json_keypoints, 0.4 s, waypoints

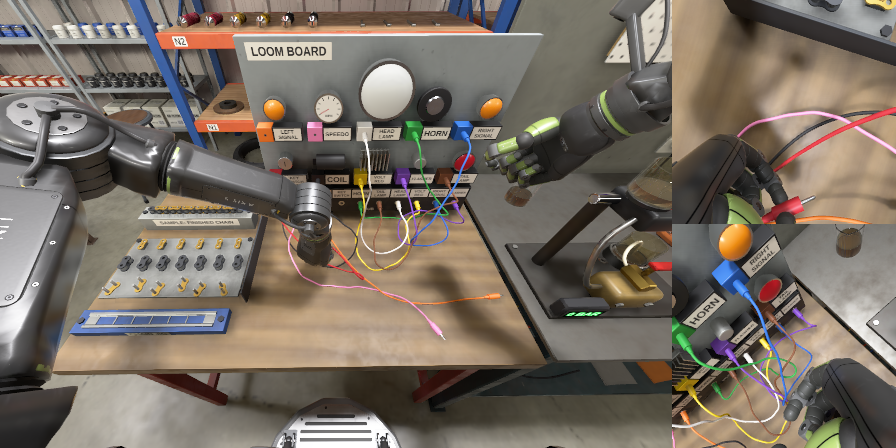R 448 -243 319, 17 81 -57, 49 -57 -66, 11, tips 18 29 107, 18 66 108, 6 43 75, -10 40 66, -22 40 60. L 490 29 70, 70 -35 -63, 47 -43 77, 1, tips 18 -35 106, 19 -56 108, 7 -45 63, -10 -43 56, -22 -42 51. Base. Head 0 47. Camera 102 -2 546, 68 0 -73, 0 -100 0
{"right": {"points": [427.1, -339.4, 386.6, 440.0, -234.0, 328.6, 455.0, -251.4, 308.5], "thumb": [17.8, 28.8, 106.8], "index": [17.7, 65.7, 108.1], "middle": [6.2, 43.0, 74.5], "ring": [-9.9, 40.2, 66.5], "little": [-21.8, 39.5, 59.5]}, "left": {"points": [406.7, 71.0, 145.4, 495.2, 24.7, 78.1, 485.5, 33.6, 62.3], "thumb": [17.9, -35.0, 105.7], "index": [18.6, -56.2, 107.6], "middle": [6.8, -44.9, 63.1], "ring": [-10.4, -42.9, 56.3], "little": [-21.8, -41.8, 51.3]}, "base": [0.0, 0.0, 0.000], "head": [0.000, 0.822]}

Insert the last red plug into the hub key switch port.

{"right": {"points": [427.1, -339.6, 386.6, 440.1, -234.2, 328.6, 455.0, -251.5, 308.5], "thumb": [17.5, 28.1, 106.4], "index": [17.7, 65.5, 108.1], "middle": [6.2, 43.1, 74.7], "ring": [-9.9, 40.3, 66.3], "little": [-21.5, 39.7, 59.1]}, "left": {"points": [450.5, 70.9, 110.4, 537.7, 0.0, 67.3, 533.3, 8.1, 49.6], "thumb": [19.5, -49.7, 97.7], "index": [21.8, -42.1, 98.4], "middle": [6.8, -45.0, 63.1], "ring": [-10.3, -42.4, 56.4], "little": [-21.4, -41.9, 51.2]}, "base": [0.1, 0.0, 0.000], "head": [0.002, 0.821]}
